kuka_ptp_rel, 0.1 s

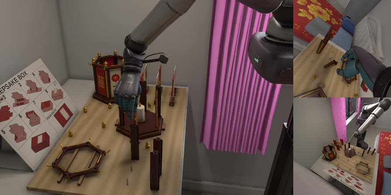R joints -34 73 -46 90 98 74 -140, 536 132 207, 0 0 -100, 11 99 0, 19, tips 15 23 125, 15 70 125, 6 43 74, -10 40 66, -22 39 59. Torso joints 969. Base. Camera 382 906 696, 12 -87 -48, -99 -13 0

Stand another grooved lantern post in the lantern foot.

PTP_REL {A1 -0.01, A2 0.38, A3 0.29, A4 -0.16, A5 0.18, A6 -0.45, A7 -0.28}
GRIP(19.3)
